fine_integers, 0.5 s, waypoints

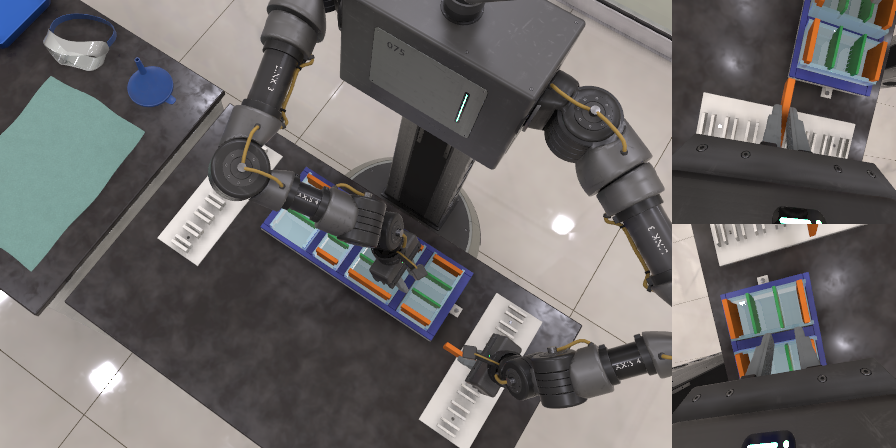R 339 149 100, 0 43 -90, 100 0 0, 30. L 407 336 97, -3 -44 -90, -100 -1 3, 9. Base. Camera 712 204 1454, -27 -18 -95, -57 82 1
33857,14867,10000,-19731,-19783,-4506,2992,40746,33640,9707,19699,-19440,4230,858,0,0,0

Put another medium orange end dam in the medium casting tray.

35666,-2748,12019,-19710,-19784,-4463,2992,39946,13329,9928,19222,-18657,3270,0,3,2,-2
